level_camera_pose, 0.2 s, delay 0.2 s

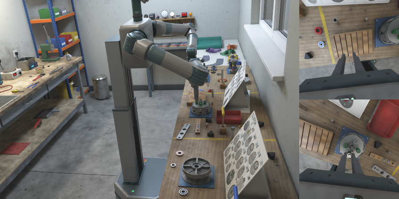R 253 840 1878, 0 100 0, 3 0 -100, 19. L 261 825 2123, 0 100 0, -19 0 -98, 29. Base. Camera 953, -4 40 92, 100 10 0
R563710720500600500503500400019 L565706781500600500481500402029 B500500500

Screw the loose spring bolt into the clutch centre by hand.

R563710719499600500589501455019
